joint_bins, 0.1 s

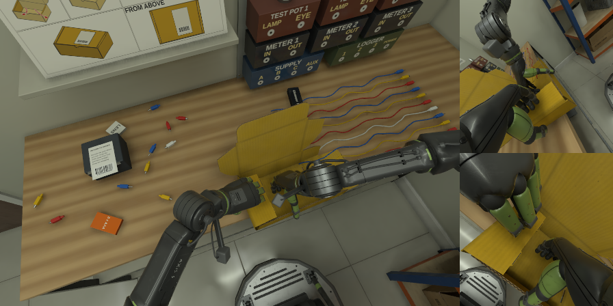R joints 84 27 -106 105 64 -66 81, 419 -37 834, -37 3 -93, 92 12 -36, 90, tips 15 -11 123, 21 95 126, 3 93 125, -12 93 121, -28 93 108. L joints 42 39 -45 106 -100 69 137, 441 83 887, 13 -11 -99, -4 99 -12, 44, tips 15 -19 125, 21 -82 126, 4 -75 126, -12 -73 122, -28 -76 109. Torso joints 418. Base. Camera 309 168 1539, 41 -13 -90, -34 -94 -1

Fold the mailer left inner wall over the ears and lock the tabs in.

127 128 128 128 127 128 128 200 128 128 128 128 128 128 128 128 128 128 128 128 128 128 128 119 132 133 132 129 116 121 127 128 128 128 128 129 128 128 128 128 128 128 128 128 128 128 128 128 128 128
